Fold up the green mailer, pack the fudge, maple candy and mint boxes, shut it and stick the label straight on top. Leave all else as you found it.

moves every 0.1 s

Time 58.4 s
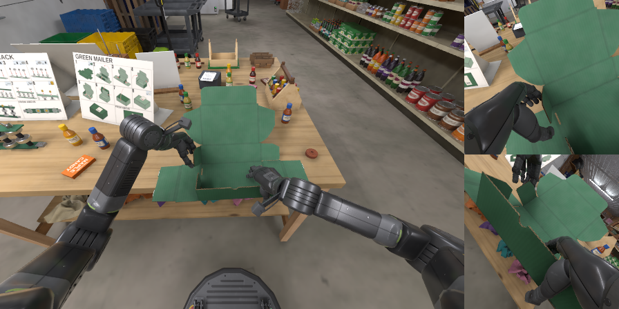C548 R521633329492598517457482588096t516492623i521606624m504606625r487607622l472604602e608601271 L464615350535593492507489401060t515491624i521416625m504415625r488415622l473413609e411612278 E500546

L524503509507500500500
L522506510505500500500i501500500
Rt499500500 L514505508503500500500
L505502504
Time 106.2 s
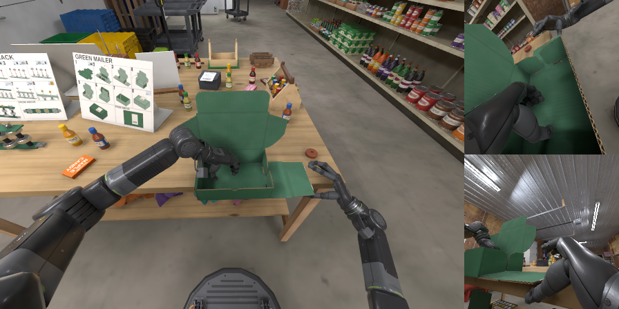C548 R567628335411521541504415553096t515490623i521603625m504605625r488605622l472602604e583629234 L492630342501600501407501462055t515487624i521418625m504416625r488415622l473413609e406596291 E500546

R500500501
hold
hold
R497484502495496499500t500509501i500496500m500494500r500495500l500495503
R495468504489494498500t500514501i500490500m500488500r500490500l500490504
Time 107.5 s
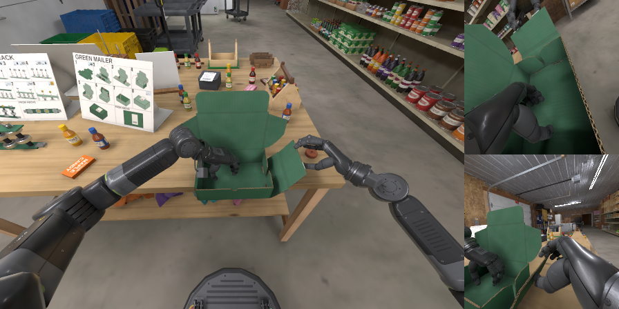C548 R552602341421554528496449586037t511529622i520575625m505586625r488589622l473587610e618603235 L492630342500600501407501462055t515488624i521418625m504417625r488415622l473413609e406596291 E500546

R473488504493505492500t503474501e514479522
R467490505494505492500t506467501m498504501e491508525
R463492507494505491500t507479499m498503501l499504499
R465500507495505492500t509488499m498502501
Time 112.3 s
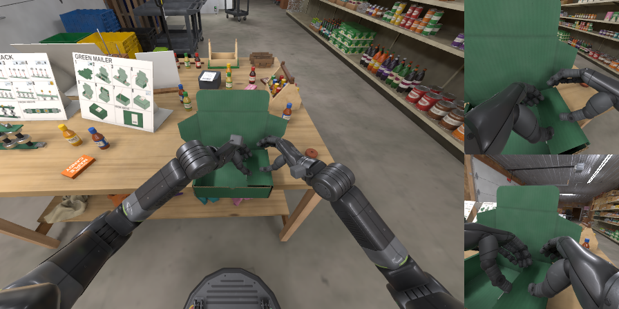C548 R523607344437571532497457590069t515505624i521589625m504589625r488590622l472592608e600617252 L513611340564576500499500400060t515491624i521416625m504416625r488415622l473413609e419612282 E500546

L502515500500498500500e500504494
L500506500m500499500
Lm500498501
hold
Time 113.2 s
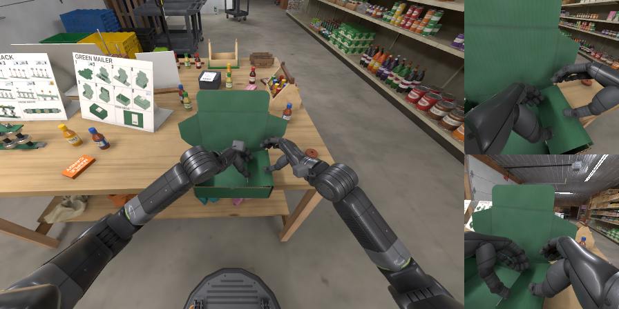C548 R528606344438571533501458591061t515508624i521584625m504585625r488587622l473586609e601617250 L513614340564577501500500400060t515491624i521416625m504417625r488415622l473413609e420613281 E500546

R536504496499516498500t500505500i500497500m500495500r500496500l500497500 L500505500
R523518496503516497500t500509500i500495500m500498500r500495500 L500504500m499497500
R508528498509514494500t500501500i500499500m500498500r500499500 L500504501499499500500
R497525498510509492500t500508499i500495500m500497499r500498500 L500506501m499497500
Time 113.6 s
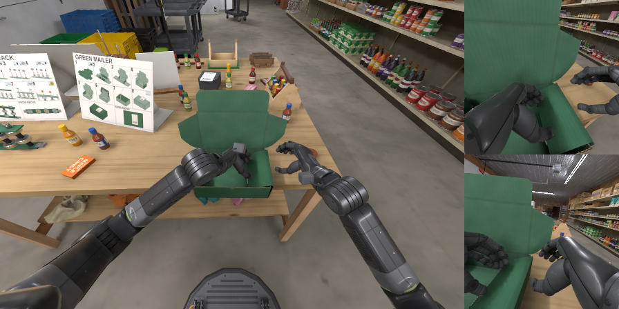C548 R538611344450572548518454587050t515515624i521579625m504582625r488582622l473583609e596622239 L513616340564577502502501400060t515491624i521416625m504416625r488415622l473413609e420614280 E500546

R493514499507505492500t500498500i500501500m500499500 L502509501500498501500
R493503500505502493500 L504512500500498502500
R494499501503501494500 L506512500500498503500
R495498501503501494500 L507512500499499503500
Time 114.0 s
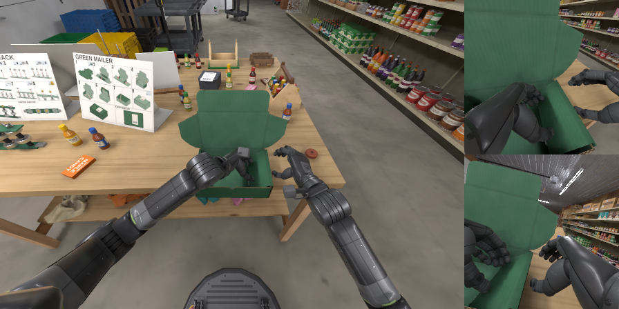C548 R537615344459572556517445582051t515514624i521580625m504581625r488581622l473583609e589626234 L515620340562578503504501400061t515491624i521416625m503414625r488415622l473413609e422616279 E500546

R495498501503501494500 L508510500499499503500m500501500
R494498501503501494500 L508510500500499504500m501502500
R494498501503501495500 L509509500500499504500t500499501
R494498501504501495500 L510508500500499504500
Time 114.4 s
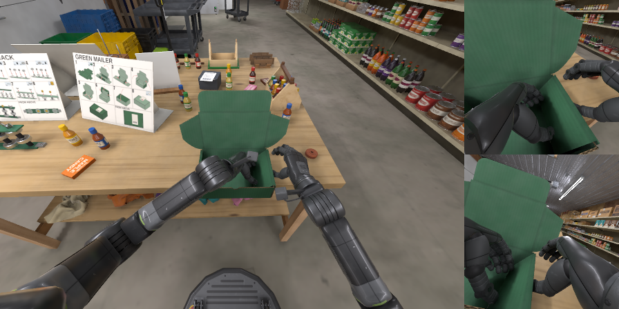C548 R535614344466573560514441579052t513513624i521580625m504581625r488581622l473583609e585628235 L518624340558581503505500400061t515491624i521416625m504415625r488415622l473413609e426616280 E500546

R494499500504501495500 L511507500500499504500t499500501
R493499501502500494500t503500500 L511504499500499504500
R493499502501499494500 L511501499500499503500
R493499503500498494500t504500501 L511497500
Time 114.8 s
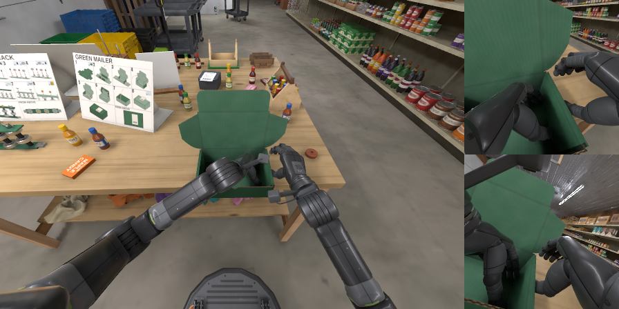C548 R533614345472573563509437577052t512513624i521580625m504581625r488581622l473583609e583628236 L522626340554584504507500400061t514490625i520415625m504415626r488415622l473413609e431616281 E500546

R493500502499498494500t505501501 L511496500500500501500i501501500
R492499502499498494500t507500501 L513496499500500501500t503501499i502502500
R491500503499498494500t510500501 L513496499500501501500
R491500502500498496500t513500501 L513496498t507502500
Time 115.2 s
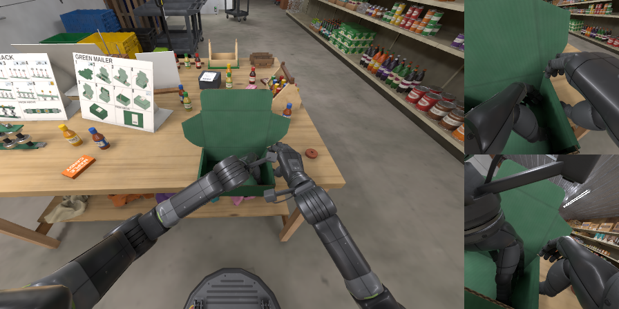C548 R532613345478576561500437578052t506513624i521580625m504581625r488581622l473583609e585628240 L525625340551586504508500400060t509489624i519414625m504415626r488415622l473413609e436616283 E500546

R493500501500499498500t517501501 L509497498500501500500i503504501
Rt518501501 Lt509502501
Rt515501500 L503498499t508502500
Rt515502500 Lt509501500
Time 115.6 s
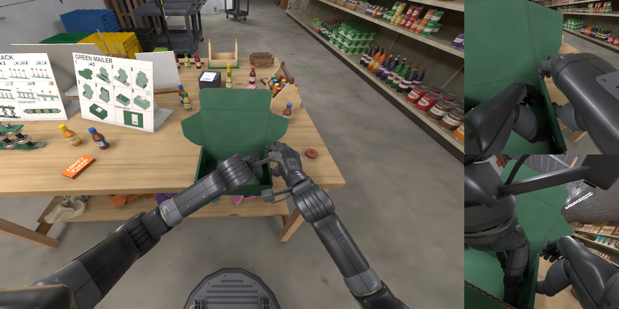C548 R532613346479577561498437578053t511512624i521580625m504581625r488581622l473583609e585627241 L526625340550586504508500400061t512491624i521416626m504415626r488415622l473413609e437615284 E500546

R495500500t516502500 Lt510501500
Li502502500
R495502500500499502500t516502500 Lt511501501
R494504500500498502500t517502500
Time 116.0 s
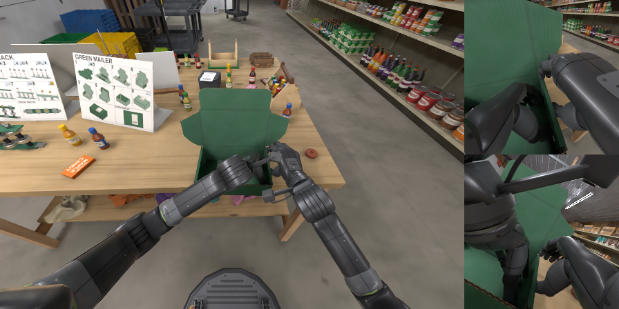C548 R532614346479576561497437578052t512513624i521580625m504581625r488581622l473583609e585627241 L526625340550587504508500400061t512491624i521415626m504415626r488415622l473413609e437615284 E500546

R494507500500498502500 Lt512501501
R494510499t517502500 L504499498500501499500
R494513500t518501500 L504499499500502499500t512502500i502503499
R494515501t518499500 L505500499t513502500
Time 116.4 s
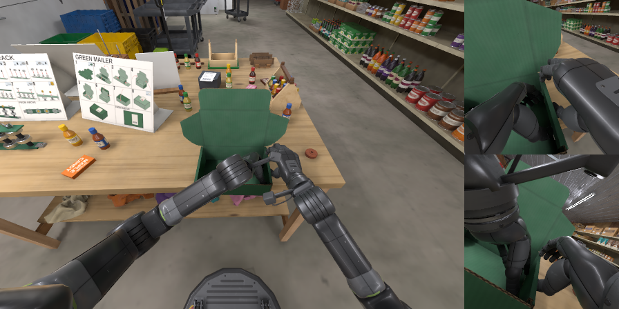C548 R532616346478576561496437578048t513518624i521580625m504581625r488581622l473583609e587627240 L526625341549587504507501400061t514490624i521415625m504415626r488415622l473413609e436615284 E500546

R494515501t518497500 L505500499500501499500
R494513500t518496500 L505500498500501499500e501499503
R493512500t519494500 Lt512501500
Rt519492500i500498501 L505500498t512501500i501504501
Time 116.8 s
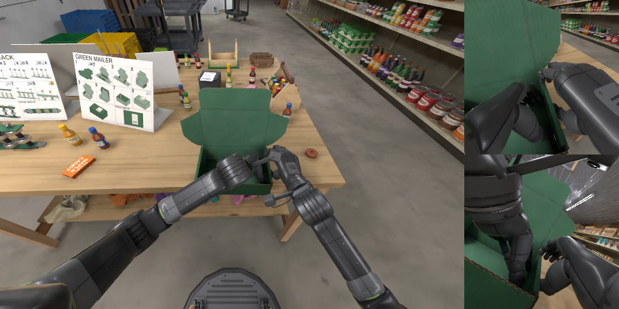C548 R532618346478575562496436577047t514519623i521583625m504581625r488581622l473583609e586627238 L526625341549587503506501400061t514490624i522415625m504415626r488415622l473413609e436614285 E500546

Rt519491501i500497501 Lt512501500
Rt520490501i500496501
R494510501497498502500t520489500i500495500 Lt513502500
R495510501497496502500t521488500 L504500499i501505500
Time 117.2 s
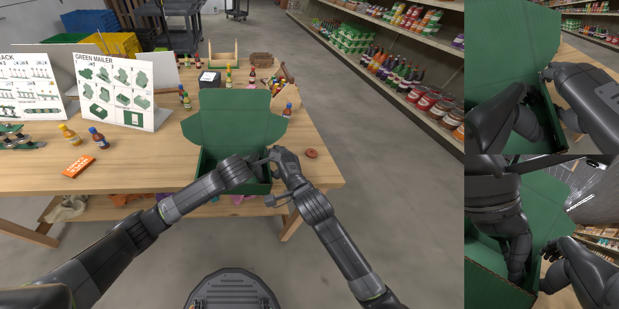C548 R532618346477575561494436577049t514518624i521583625m504581625r488581622l473583609e587627239 L526625341549587504506501400060t514490624i521415625m504415626r488415622l473413609e436614285 E500546

R495510501497495502500t521487499i500495500 L503501499
R495510500498494502500i499494500
R495510500497494502500t519488499 L502500498
R495510500497494501500t518490499 L502500498i500502500
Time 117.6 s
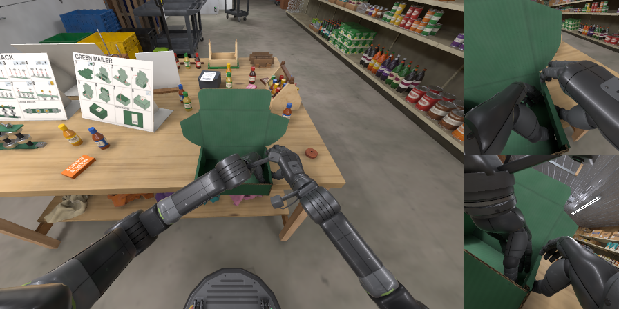C548 R533618346471575560489435575054t518512624i521583625m504581625r488581622l473583609e594623240 L525625340549587503505501400058t516490624i522418625m504415626r488415622l473413609e435614285 E500546

R495509500497495501500t509495500i500497500r500498500l500499500 L501500499i500501500
R495509499497494501500t500506500i500496500m500498500r500495500l500496500 L500499499
R496507499496492501500t498509500 L497496500i500498500
R499504500497491500500t498508499 L493490500t508502500i500497500
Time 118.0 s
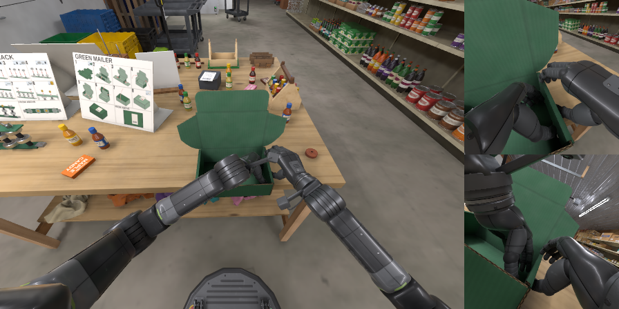C548 R532618345465575556482436575051t515516624i520586625m504579625r488577622l473579609e600619241 L524625340550587503505501400060t523492624i521418625m504415626r488415622l473413609e434614285 E500546

R500504501497493500500i501493500 L490478501500500501500t504502500
L489468501499500504500t502501500
Rt499494501i501494500m500502500r500505500l500504500 L489462501499500505500t493499500
Ri501493500 L490463500500500505500t491498500
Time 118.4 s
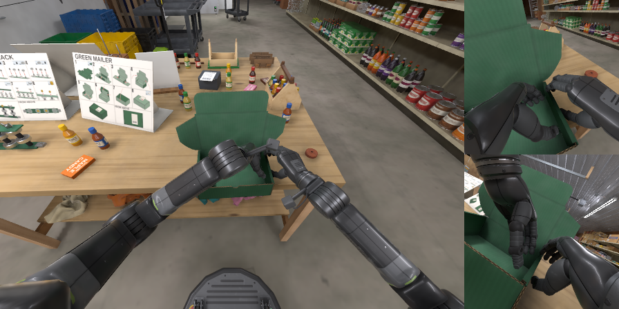C548 R532618345463575554479436574051t515517624i520586625m504580625r488579622l472581609e605616243 L520613340546589502505500400062t522492625i521416625m504415626r488415622l473413609e435610289 E500546

Ri501492501 L492476500500500503500t491498500
Ri501490501 L496490500
Ri501489500
Ri501488500
hold
Ri500487499
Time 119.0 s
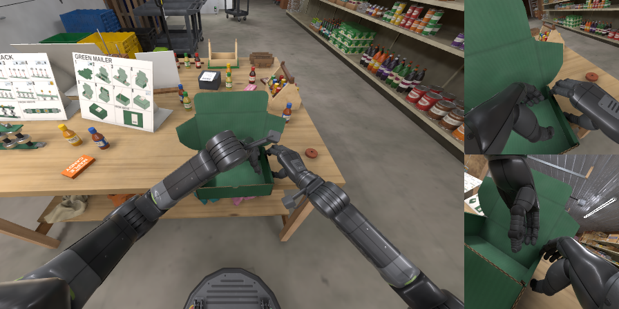C548 R532618346463575554479436574054t515514625i521584625m504581625r488581622l472583609e605616243 L519608340544590503505500400060t515491624i521416625m504415626r488415622l473413609e435608292 E500546

Ri500487499
R498505499i500486499 L499500501
Ri500486499
Ri500486499
Ri500485499
hold
Ri500484499
R504498498t500496500i500488499m500504500r500504500l500504500 L503498503500502503500
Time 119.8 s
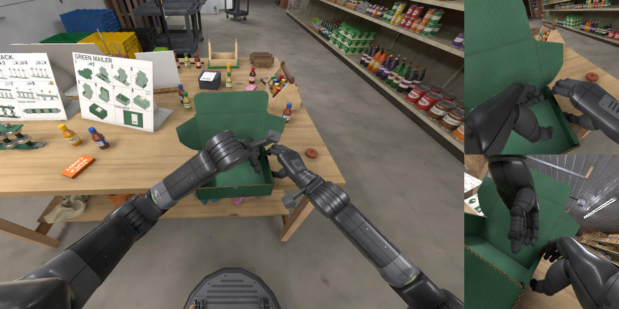C548 R532618346463575554479436574053t515514625i521583626m504581625r488581622l472583609e605616243 L519609340544590502505500400060t515491624i521416625m504415626r488415622l473413609e435608292 E500546

R513486497i500489499 L510494508500506510500
R526480496e531472498 L520491512500508514500e524472524
R537483493i500502500e537464489 L527491513500509515500e530469524
R533491492i500510501e531468485 L525498509501507511500e526478515
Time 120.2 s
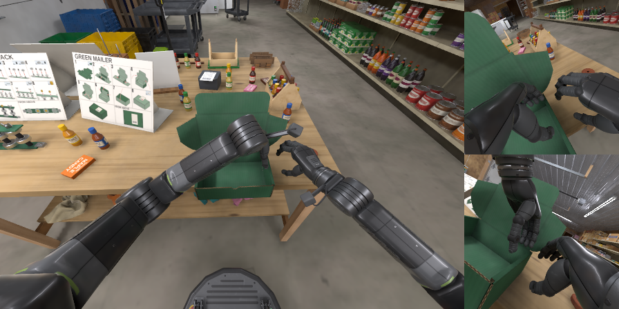C548 R543612343463576553478438575054t514510625i521575625m504584625r488585622l472587609e615606242 L527606345527596498494500400060t515491624i521416625m504415626r488415622l473413609e444599299 E500546

R518497495i500511501 L517506504
L506512501
L500512500500500500500
L499512500
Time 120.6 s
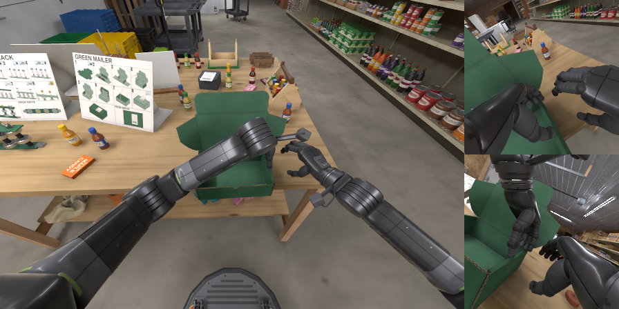C548 R546611343463576553478438575059t514510625i521584626m504584625r488585622l472587609e619602240 L530610346524597499492501400060t515491624i521416625m505416625r488415622l473413609e447597300 E500546

L499513500
L499515499
Lm499499502
hold
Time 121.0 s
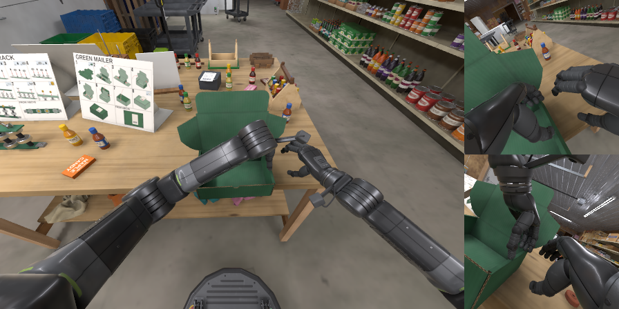C548 R546611343463576553478437575059t514510625i521584626m504584625r488585622l472587609e619602240 L530611346524597501492502400060t515491624i521416625m505416624r488415622l473413609e447598300 E500546

hold
L499509499m498498503
L499504499
R499499501 L499495499
L499485499
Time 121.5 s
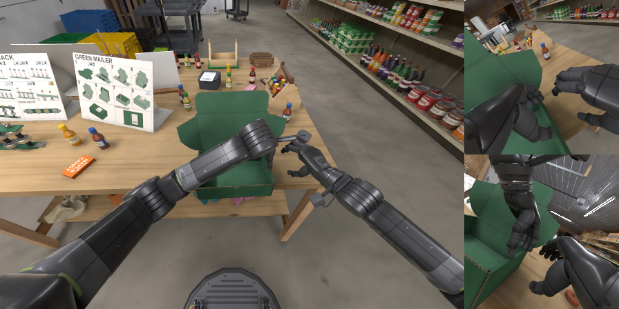C548 R546612343463576553478438575059t514510625i521584626m504584625r488585622l472587609e619602240 L530610346524597500492502400060t515491624i521416625m504416626r488415622l473413609e448598300 E500546

L499482500
L499486500m501501499
hold
hold
